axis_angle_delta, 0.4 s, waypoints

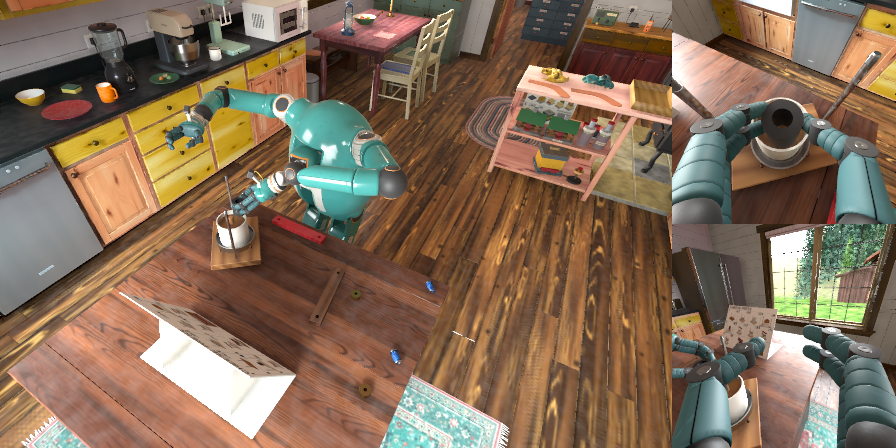R 537 -163 1246, 73 68 1, 68 -73 3, 40, tips 0 -29 146, 12 28 147, -12 28 147. L 491 85 1116, 56 -61 -56, -74 -68 1, 31, tips 0 24 144, 12 -23 146, -12 -26 146. Base. Camera 944 973 1898, -53 -51 -67, -71 70 3

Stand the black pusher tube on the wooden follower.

right position: 0.0 0.0 0.0; gripper: 4.0; thumb: 0.0 0.0 0.0; index: 0.0 0.0 0.0; middle: 0.0 0.0 0.0
left position: 1.5 -1.8 -0.7; rotation: 0.93 0.37 0.00 3.8; gripper: 1.6; thumb: 0.0 -2.2 -0.9; index: 0.0 1.8 -0.6; middle: 0.0 2.0 -0.7
base: 0.0 0.0 0.0
